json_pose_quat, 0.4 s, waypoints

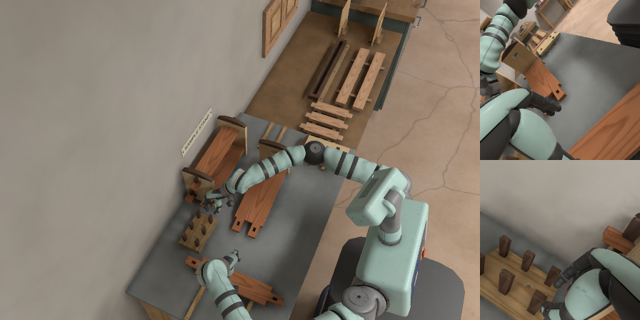R 713 35 909, 0 36 -93, 100 -1 0, 13, tips 13 21 104, 13 56 105, 5 36 62. L 525 237 956, 0 0 -100, 0 100 0, 81, tips 13 10 103, 18 -85 105, 3 -90 105. Base. Camera 217 750 2363, 27 -54 -80, -91 -42 -3
{"right": {"position": [0.713, 0.035, 0.909], "rotation": [0.128, -0.697, -0.694, -0.130], "gripper": 0.013, "thumb": [0.013, 0.021, 0.104], "index": [0.013, 0.056, 0.105], "middle": [0.005, 0.036, 0.062]}, "left": {"position": [0.525, 0.237, 0.956], "rotation": [0.002, -0.002, 1.000, -0.002], "gripper": 0.081, "thumb": [0.013, 0.010, 0.103], "index": [0.018, -0.085, 0.105], "middle": [0.003, -0.090, 0.105]}, "base": [0.000, 0.000, 0.000]}

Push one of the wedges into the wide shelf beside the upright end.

{"right": {"position": [0.713, 0.040, 0.895], "rotation": [0.128, -0.698, -0.692, -0.130], "gripper": 0.014, "thumb": [0.013, 0.020, 0.105], "index": [0.013, 0.058, 0.105]}, "left": {"position": [0.526, 0.237, 0.956], "thumb": [0.013, 0.010, 0.104], "index": [0.018, -0.089, 0.104], "middle": [0.003, -0.089, 0.105]}}
